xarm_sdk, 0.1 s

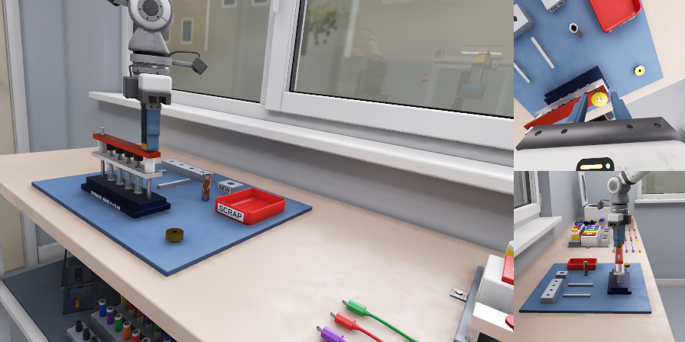R 447 -319 155, 0 0 -100, -41 -91 0, 42. Base. Camera 68 -847 284, 78 57 -26, 61 -79 10
arm.set_servo_cartesian([447.4, -318.5, 155.5, 180.0, -0.1, -24.3])
arm.set_gripper_position(326)
base.move(0.0, 0.0, 0.0)

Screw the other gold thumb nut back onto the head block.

arm.set_servo_cartesian([445.9, -323.4, 174.3, 179.9, -0.6, -15.8])
base.move(0.1, 0.0, 0.0)
